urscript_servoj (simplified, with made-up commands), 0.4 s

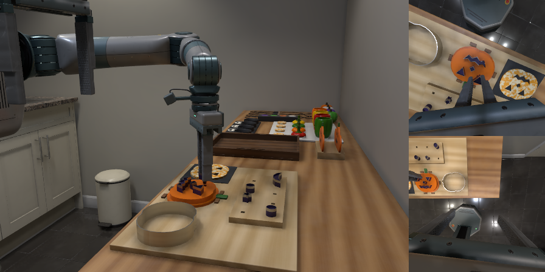R joints 123 33 -101 112 -62 88 -105, 507 -128 303, 0 0 -100, 0 -100 0, 128. L joints 95 43 -103 104 -89 80 -80, 598 239 63, 0 1 -100, -64 77 1, 23. Torso joints 696. Base. Camera 935 -532 352, -39 89 -22, 92 40 -1
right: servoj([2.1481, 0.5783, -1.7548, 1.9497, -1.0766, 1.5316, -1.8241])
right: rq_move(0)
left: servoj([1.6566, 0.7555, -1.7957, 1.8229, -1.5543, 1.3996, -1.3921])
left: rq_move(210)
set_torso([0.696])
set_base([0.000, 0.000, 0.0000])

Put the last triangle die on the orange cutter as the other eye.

left: servoj([1.6525, 0.7564, -1.7961, 1.8258, -1.5620, 1.3928, -1.3926])
left: rq_move(255)
set_base([0.000, 0.000, -0.0004])
